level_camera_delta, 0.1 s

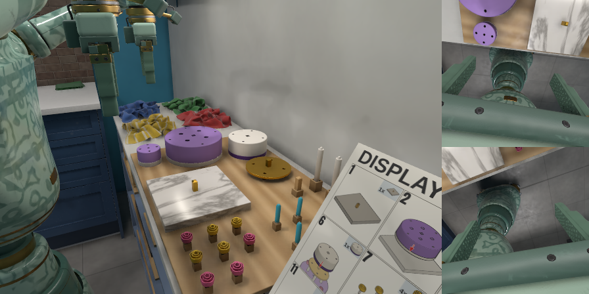R -175 110 447, 0 100 0, 31 0 -95, 110. L -186 124 744, 0 100 0, 31 0 -95, 110. Base. Camera 431, 0 40 91, 100 1 0

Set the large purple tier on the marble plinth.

R501500500 L500500500 B521498501
